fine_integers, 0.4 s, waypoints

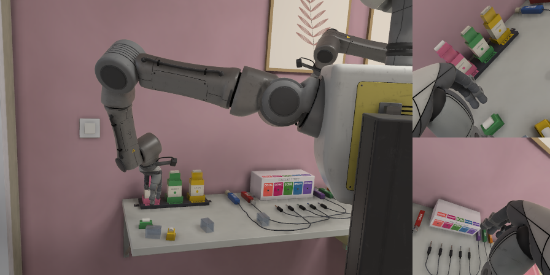R 611 93 456, 0 0 -100, 100 0 0, 104, tips 9 -10 133, 25 112 135, 7 113 135, -11 113 131. L 426 627 126, 0 1 -100, -99 -15 0, 51, tips 13 -17 134, 25 -84 135, 7 -84 135, -11 -44 71. Camera -765 304 563, 98 12 -17, 13 -99 5
61063,9253,45564,-22209,-22211,49,10370,876,-995,13308,2491,11223,13493,654,11267,13535,-1140,11306,13135,42617,62681,12632,-23776,20479,135,5051,1316,-1737,13372,2538,-8380,13515,725,-8438,13535,-1060,-4389,7112

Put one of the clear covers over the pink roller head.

61079,9308,45542,-22214,-22215,59,10370,877,-993,13308,2491,11221,13493,655,11266,13535,-1140,11305,13136,39339,61810,6745,-23583,20800,57,5024,1328,-1728,13373,2543,-8397,13518,722,-8455,13539,-1060,-4390,7092
